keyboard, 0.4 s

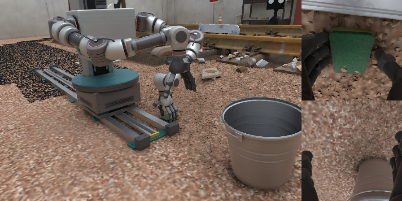R 109 328 963, 0 100 0, 80 0 60, 126, tips 0 -75 145, 23 74 147, 0 74 147, -23 74 147. L 74 591 1271, 12 99 8, -62 1 78, 74, tips 0 47 145, 23 -45 147, 0 -45 147, -23 -45 147. Base. Camera 630, -2 36 93, 100 5 0

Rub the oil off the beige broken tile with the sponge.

L> w1 x1 middle 0 2 0
